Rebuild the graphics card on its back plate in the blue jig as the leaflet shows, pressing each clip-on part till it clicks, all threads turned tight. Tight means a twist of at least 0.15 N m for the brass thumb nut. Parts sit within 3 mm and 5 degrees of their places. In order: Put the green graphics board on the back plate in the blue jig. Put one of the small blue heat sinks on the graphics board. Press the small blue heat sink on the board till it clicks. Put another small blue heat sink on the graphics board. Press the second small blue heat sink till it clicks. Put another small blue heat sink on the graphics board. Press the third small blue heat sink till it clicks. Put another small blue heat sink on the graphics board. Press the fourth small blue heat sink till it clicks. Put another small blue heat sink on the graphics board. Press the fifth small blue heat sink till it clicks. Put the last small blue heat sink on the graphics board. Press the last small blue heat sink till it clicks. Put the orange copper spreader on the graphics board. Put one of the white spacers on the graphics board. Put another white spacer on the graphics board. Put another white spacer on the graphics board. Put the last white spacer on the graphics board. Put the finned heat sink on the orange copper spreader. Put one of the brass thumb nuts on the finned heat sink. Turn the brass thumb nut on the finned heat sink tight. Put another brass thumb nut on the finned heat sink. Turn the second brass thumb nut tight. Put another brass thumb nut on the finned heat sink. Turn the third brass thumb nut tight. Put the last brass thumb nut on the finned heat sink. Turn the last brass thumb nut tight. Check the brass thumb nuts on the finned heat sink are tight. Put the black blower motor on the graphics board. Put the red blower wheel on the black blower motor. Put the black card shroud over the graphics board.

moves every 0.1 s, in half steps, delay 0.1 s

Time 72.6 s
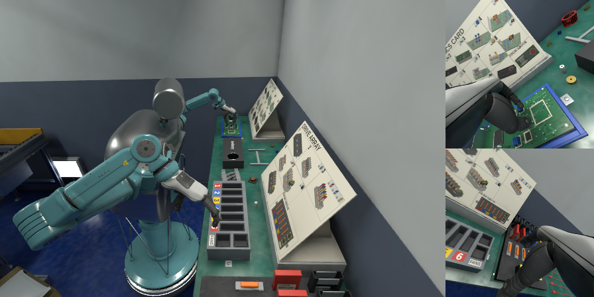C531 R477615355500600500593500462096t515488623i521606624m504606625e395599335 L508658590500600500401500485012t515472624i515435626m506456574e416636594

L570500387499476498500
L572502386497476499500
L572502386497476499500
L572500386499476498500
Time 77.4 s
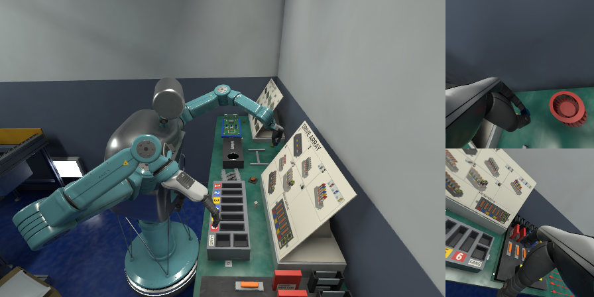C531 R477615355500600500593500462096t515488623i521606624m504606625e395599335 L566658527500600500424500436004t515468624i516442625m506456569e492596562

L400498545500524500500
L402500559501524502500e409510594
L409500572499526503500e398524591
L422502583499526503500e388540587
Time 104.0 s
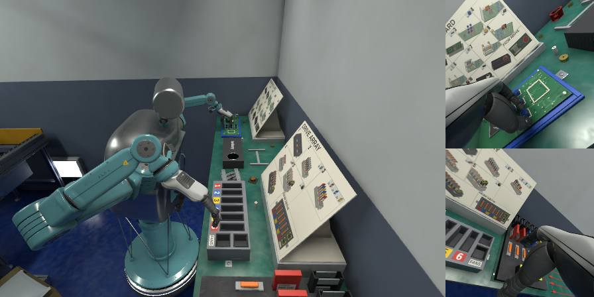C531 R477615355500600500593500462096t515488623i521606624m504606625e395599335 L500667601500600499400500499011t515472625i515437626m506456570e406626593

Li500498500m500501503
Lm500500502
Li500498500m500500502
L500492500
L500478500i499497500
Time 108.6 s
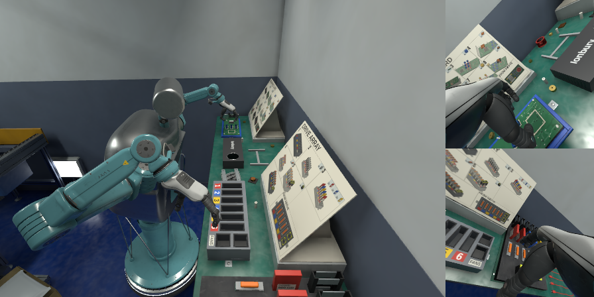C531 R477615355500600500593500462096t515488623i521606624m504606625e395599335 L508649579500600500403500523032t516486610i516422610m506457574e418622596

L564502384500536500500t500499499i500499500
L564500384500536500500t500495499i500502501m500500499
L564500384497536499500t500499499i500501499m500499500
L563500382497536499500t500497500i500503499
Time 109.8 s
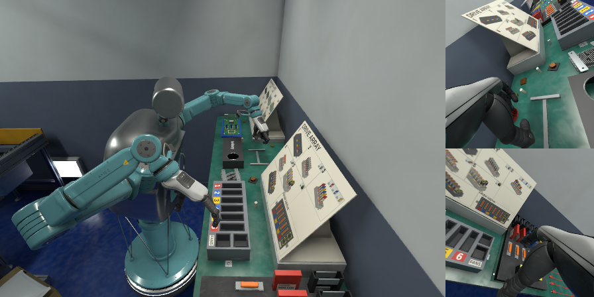C531 R478615355500600500593500462096t515488623i521606624m504606625e395598335 L548650505499600500448499585027t516482607i516424608m506456575e485610574

L564500384499536498500e586496388
L565500385499536498500e577504375
L562508389499534498500e565512365
L557520396499530498500e553516358
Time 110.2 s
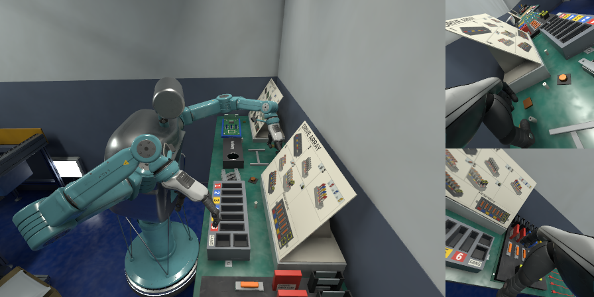C531 R478615355500600500593500462096t515488623i521606624m504606625e395598335 L560650484499600500469500595027t516482607i516424608m506456575e498609555

L543550422501522497500
L528570450501516497500
L514570479
L506554495
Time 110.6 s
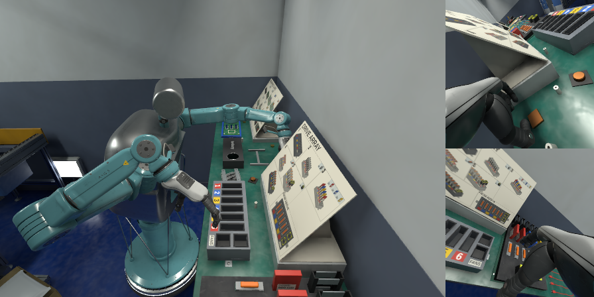C531 R477615355500600500593500462096t515488623i521606624m504606625e396599335 L567660469500600500484500599027t516482607i516424608m506456575e506615531

L503528501
L501510502500500500500
hold
hold
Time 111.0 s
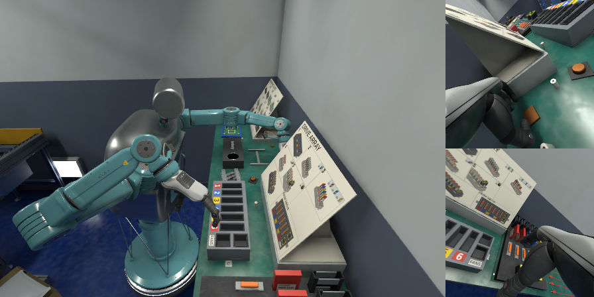C531 R477615355500600500593500462096t515488623i521606624m504606625e395599335 L568666469500600500484500599027t516482607i516424608m506456575e506619529

hold
L502512499500502500500
L504526498
L503538496500502500500
L502540499
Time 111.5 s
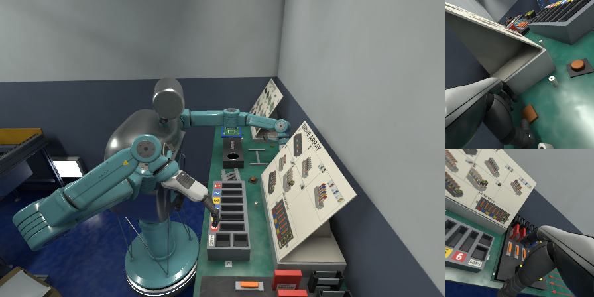C531 R477615355500600500593500462096t515488623i521606624m504606625e395599335 L568669469500600500485500599027t516482607i516424608m506456575e506621528

L500538500
L501532502
L500520500
hold
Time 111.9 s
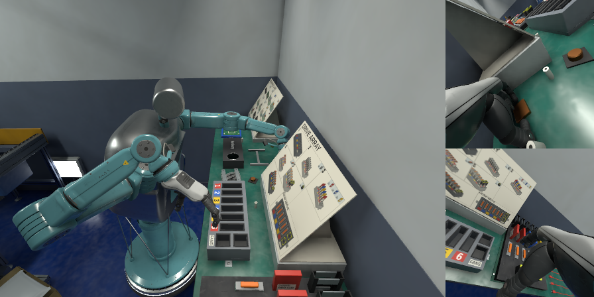C531 R477615355500600500593500462096t515488623i521606624m504606625e395599335 L568676469500600500486500599027t516482607i516424607m506456575e506625527

hold
hold
Lt500495500i500505501
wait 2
Li501505500
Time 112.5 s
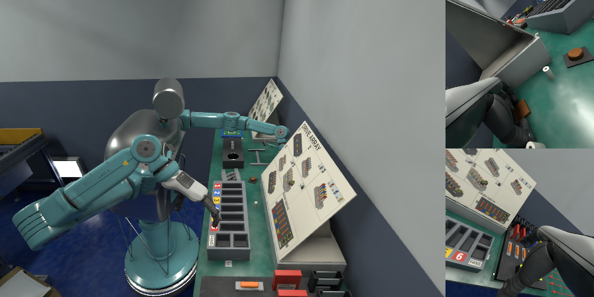C531 R477615355500600500593500462096t515488623i521606624m504606625e395599335 L568676468500600500486500599023t516479607i516427608m506456575e506625527

Lt500503500i501505500
Li501505500
Li500505500
Lt500500499i500501500
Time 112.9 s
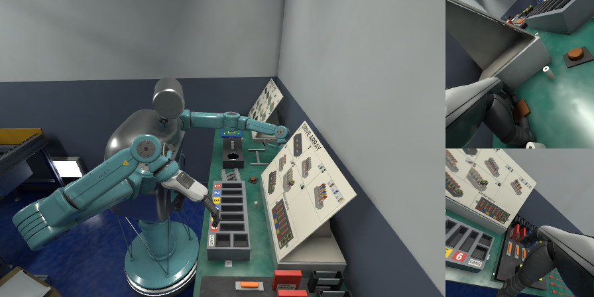C531 R477615355500600500593500462096t515488623i521606624m504606625e395599335 L568676468500600500486500599022t516480607i517431608m506456575e506625527

Lt500497499i500502499m500500498
Lt500495499i500502499m500500497
L501498502
L501490502t501496499i501504499m500500497
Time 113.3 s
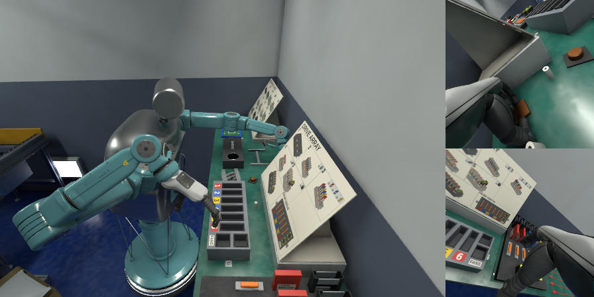C531 R477615355500600500593500462096t515488623i521606624m504606625e395599335 L568677469500600500486500599020t516479606i517432607m506456573e506625527

L500476500i501505499m500500497
L500462500m500500497e500474504
L497446504m500500497e501466511
L496434509500498500500t499498499m500500497e498462519
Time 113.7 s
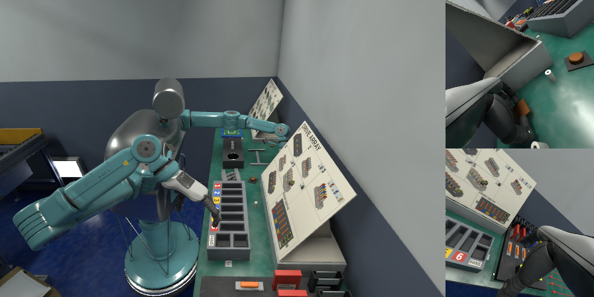C531 R478615355500600500593500462096t515488623i521606624m504606625e395599335 L568672469500600500486500599018t518477606i517432608m506456569e506623527

L488438524500494500500
L476458546500488500500m500500497
L464482570500482500500
L456494588498478501500m500500497
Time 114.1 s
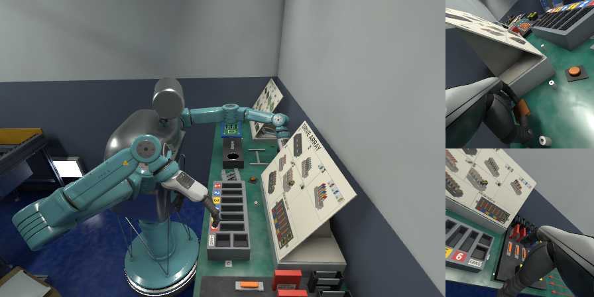C531 R477615355500600500593500462096t515488623i521606624m504606625e395599335 L565660476501600501480500598018t517477607i517432608m506456566e503616543

L449498596498474501500e447490624
L446500600498474501500e438488615
L444500601501474502500m500499499
L445500603501474502500
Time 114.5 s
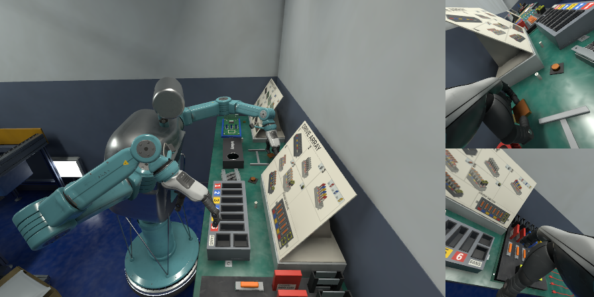C531 R477615355500600500593500462096t515488623i521606624m504606625e395599335 L554660496501600500462500592018t517477607i517432608m506456563e491614568

L447498602500474500500
L447500602499474503500
L447500602499474503500
L447500602501472502500
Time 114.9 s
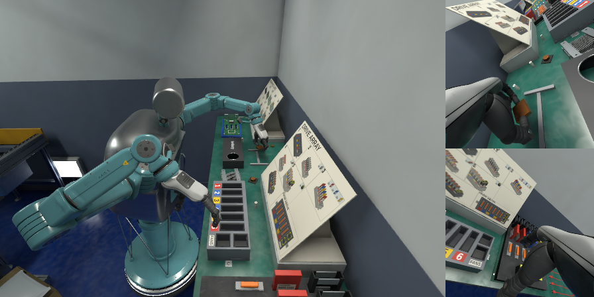C531 R477615355500600500593500462096t515488623i521606624m504606625e395599335 L545660515501600500447500585018t517477607i517432608m506455563e478615581

L447500602501472502500
L447500602501474502500
L447500602501474502500
L447498602500474500500
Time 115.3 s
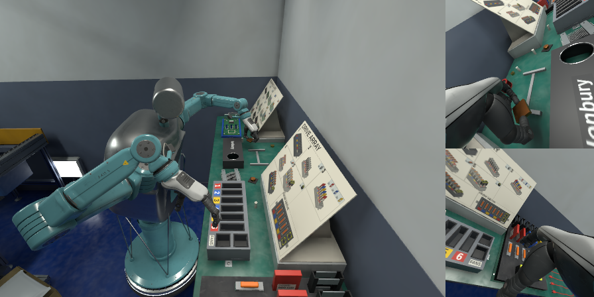C531 R477615355500600500593500462096t515488623i521606624m504606625e395599335 L533660536500600500431500572018t517477607i517432608m506455563e457616593

L447500602500474500500
L447500602501472502500
Re498500501 L450500603501472502500e411512506
L452500604500472500500e420516501
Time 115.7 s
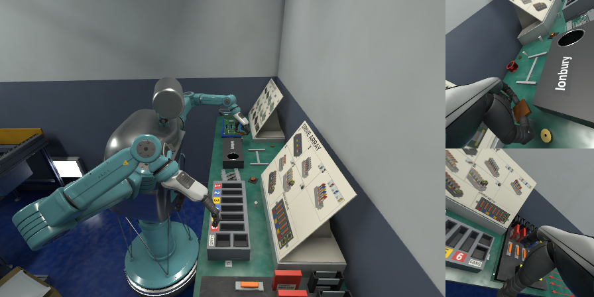C531 R477615355500600500593500462096t515488623i521606624m504606625e395599335 L522660558500600500418500558018t517477607i517432608m506455563e437617597

L456500606500474500500
L462500610501474502500
L470500612501472502500
L477500613501472502500
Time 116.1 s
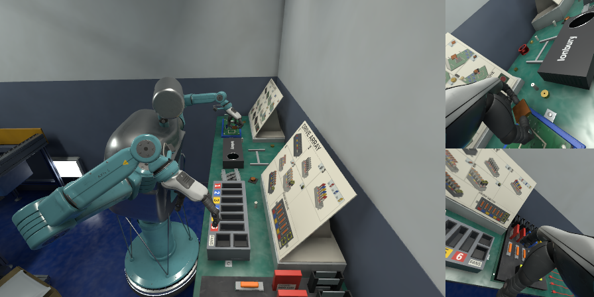C531 R477615355500600500593500462096t515488623i521606624m504606625e395598335 L513660580500600500409500540018t517477607i517432608m506455563e421620597

L485500614500472500500
L491498613502472499500e500506500
L494500611503472501500
L497500607503474501500
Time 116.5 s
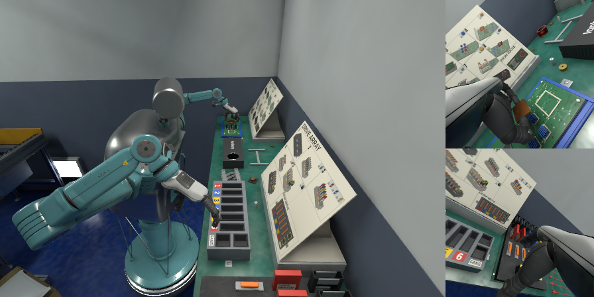C531 R477615355500600500593500462096t515488623i521606624m504606625e395598335 L509660604500600499402500521018t517477607i517432608m506455563e417620596

L500506595500478500500
L501518576500482500500
L501530549503488501500
L501536524
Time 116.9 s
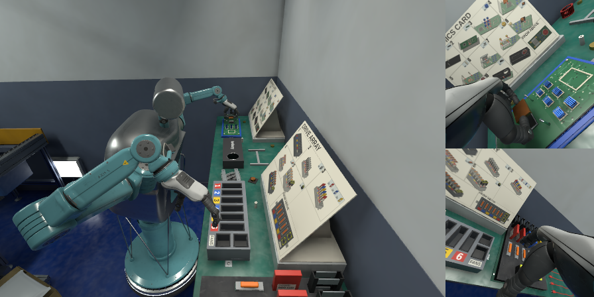C531 R477615355500600500593500462096t515488623i521606624m504606625e395599335 L509662624500600499400500505018t517477607i517432608m506455563e421620597

L501530506502498499500
hold
L498504501
hold
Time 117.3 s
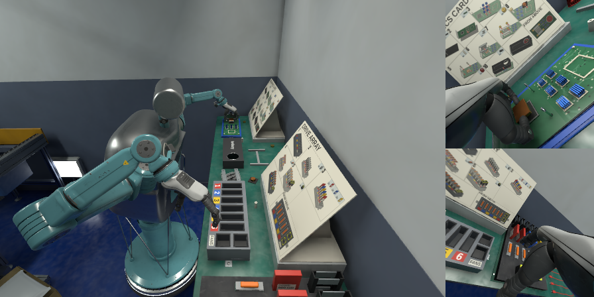C531 R478615355500600500593500462096t515488623i521606624m504606625e395599335 L509668627500600500400500502018t517477607i517432608m506455563e422620597

L500500500
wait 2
L502508499
L502518499
L501520497
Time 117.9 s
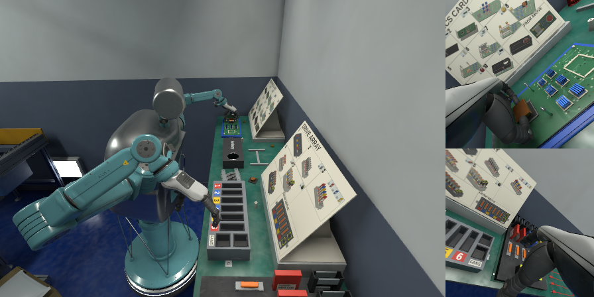C531 R477615355500600500593500462096t515488623i521606624m504606625e395599335 L509669627500600500400500502018t517477607i517432608m506455563e422620597

L499514498
L500508500
hold
L500500500
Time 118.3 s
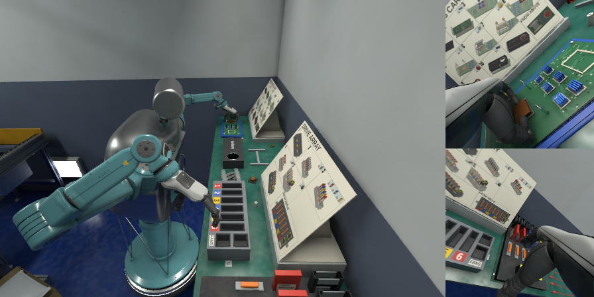C531 R477615355500600500593500462096t515488623i521606624m504606625e395599335 L509672627500600500400500502018t517477607i517432608m506455563e422620597

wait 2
Lt499499499i500503499
L500498500t500501500i500501500
Li500499500
L500494500t500502500i500498500
L500482500t500503500i500497500
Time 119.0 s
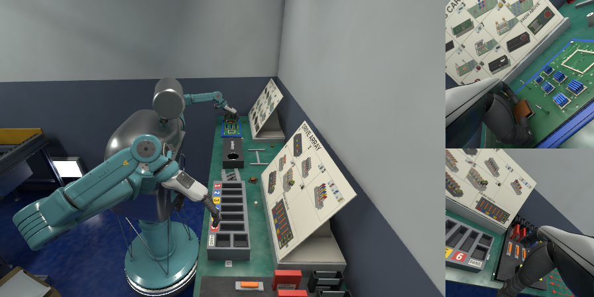C531 R477615355500600500593500462096t515488623i521606624m504606625e395599335 L509671627500600500400500502019t517478607i517432608m506455563e422620597

L500468500t499504500i499494500m500501502
L500448500i499494500m500501506
L500434500m500502507
L500440500m500501507
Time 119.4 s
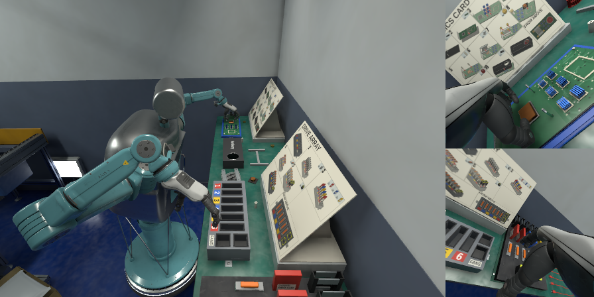C531 R477615355500600500593500462096t515488623i521606624m504606625e395599335 L509665627500600500400500502025t516481607i517426608m506456565e422619597

L500456500m500500506
L500476500
hold
hold
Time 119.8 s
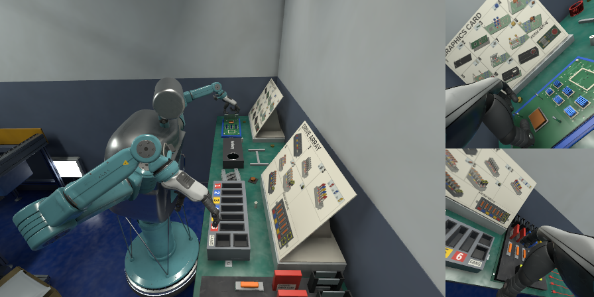C531 R477615355500600500593500462096t515488623i521606624m504606625e395599335 L509655627500600500400500502027t516482607i516424608m506457573e423619597

Lm500500501
hold
Lt500500501i500499502m500500501
Lt501504508i500493510m499499512
Lt502514515i502482516m498487533
Lt500524516i505475514m499456548
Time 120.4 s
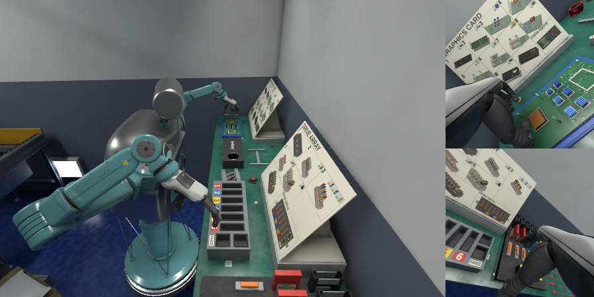C531 R477615355500600500593500462096t515488623i521606624m504606625e395599335 L509655627500600500400500502031t516484611i516420614m506457581e423619597

Lt497525509i507479507m501442539
Lt500518502i506491501m502455518
Lt499508499i504496499m502474502
Lt500503499m501488499
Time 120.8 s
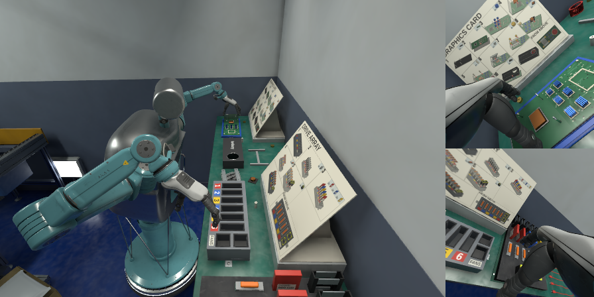C531 R477615355500600500593500462096t515488623i521606624m504606625e395599335 L509655627500600500400500502096t516511624i523398625m506403626e423619597

hold
L502494499t499497501i500502500m500506500
L502480495500502500500t500491501i500509500m500512500
L503468485500508500500t500485501i500511500m500512500e504504500
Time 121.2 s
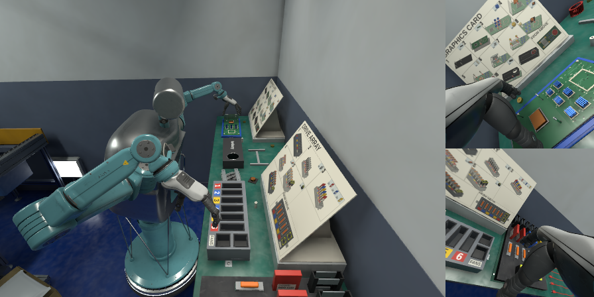C531 R477615355500600500593500462096t515488623i521606624m504606625e395599335 L509654626500600500400500502096t515511623i524399626m507398625e423618597

L508470460500516500500t500486500m500512500e504506500
L516480431500526500500t500489500i500508499m500512500
L521490401498538501500t500488500i500511500m500512500
L523496384498546501500t500486500i500512500m500512500
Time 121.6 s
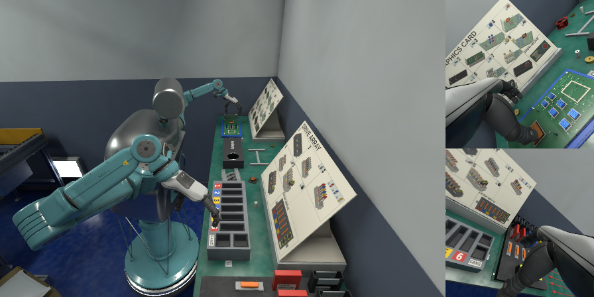C531 R477615355500600500593500462096t515488623i521606624m504606625e395599335 L512649613500600500402500520064t515493624i524413625m507416625e424619597

L526500376498548501500t500488500i500512500m500512500
L527502374500550500500t500490500i500512500m500512500
L528502371498550501500t500491500i500512500m500512500
L528500371498550501500t500491500i500511500m500505500
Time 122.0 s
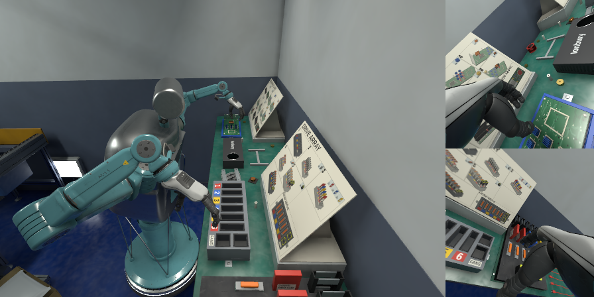C531 R477615355500600500593500462096t515488623i521606624m504606625e395599335 L517649590500600501413500549039t515481624i524426625m507428625e428618597

L528500375498548501500t500492500i500505500m500505500
L524504386498544501500t500497500i500503500m500502500
L519518407497538499500t500501500m500501500
L513530430499528498500t500496499i500504499m500503499
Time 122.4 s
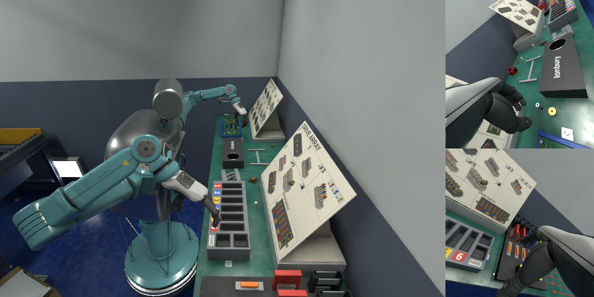C531 R478615355500600500593500462096t515488623i521606624m504606625e395599335 L522650565499600500434499575024t515473625i524434625m507434625e439617597

L508538462500514500500t500499500i500501500m500501500
L503538485t500495499i500502499m500502499
L501524497t500500501i500499500m500499500
L501508502499500498500
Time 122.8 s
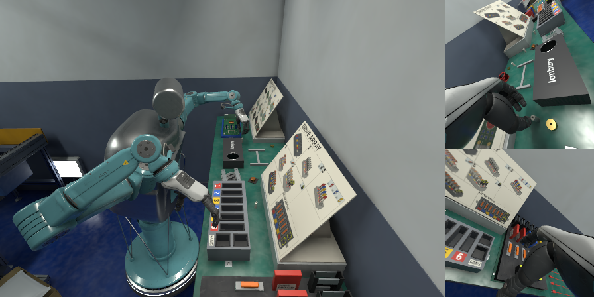C531 R478615355500600500593500462096t515488623i521606624m504606625e395599335 L523657558499600500442499581020t515471624i524436625m507436625e444617596

L499500503
Lt500501500
hold
L502508499
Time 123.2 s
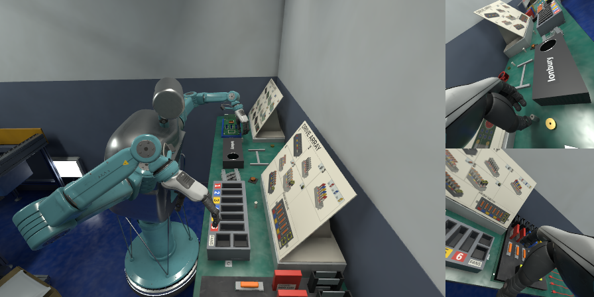C531 R477615355500600500593500462096t515488623i521606624m504606625e395599335 L523657558500600500442500581022t515472625i524435625m507435625e443617596

L502520499
L503532501
L501542502
L501542502
